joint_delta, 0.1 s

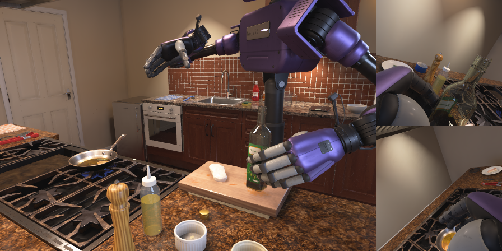R joints 75 32 -72 139 -150 86 -42, 623 42 468, 26 77 -58, 94 -34 -4, 168, tips 26 -19 216, 37 182 218, 7 183 219, -22 184 213, -49 181 180. L joints -51 16 45 128 97 -41 9, 391 576 165, 53 -70 -48, -81 -58 -4, 55, tips 27 -41 218, 37 -122 220, 7 -123 220, -22 -117 212, -48 -118 191. Torso joints 690. Camera 794 1336 504, -20 -95 -25, -98 21 -3

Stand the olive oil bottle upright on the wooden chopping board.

R500500500501499501501500t500500500 L500499495487503494487485t503463490i499522495m501512496r500503499l500499500
